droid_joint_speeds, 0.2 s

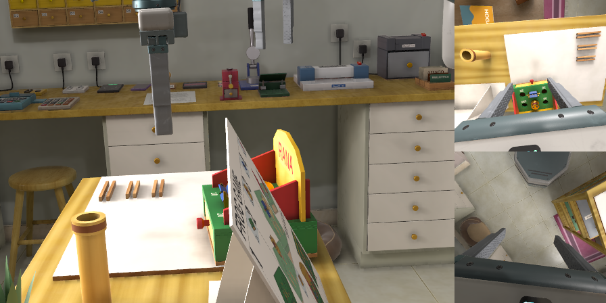R joints 96 20 -85 95 -84 97 -104, 600 -36 249, 0 0 -100, 0 100 0, 128. L joints 26 111 -41 102 107 -74 -141, 361 692 208, 0 -1 -100, 66 -75 1, 90. Torso joints 640. Base. Camera -269 1406 406, 56 -78 -26, -82 -57 -4

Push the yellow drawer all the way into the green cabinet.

[0.00, 0.00, 0.00, 0.00, 0.00, 0.00, 0.00, 0.00, 0.00, 0.00, 0.01, 0.00, -0.01, -0.01, 0.00, 0.30, 0.000, 0.000, 0.000, 0.00]
